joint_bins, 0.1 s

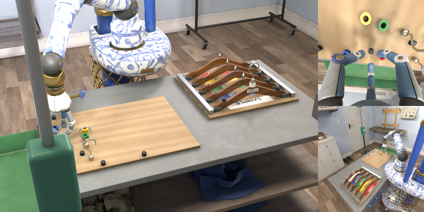R joints 49 58 17 69 -17 56 -9, 508 -373 60, 0 1 -100, 93 -36 -1, 34, tips 0 -25 146, 22 13 147, -22 13 147. Torso joints 480. Base. Camera 1868 -476 921, -82 28 -51, 33 94 -2

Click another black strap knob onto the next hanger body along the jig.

127 132 127 127 128 125 128 47 128 130 128 126 127 128 129 127 128 128 128 128 128
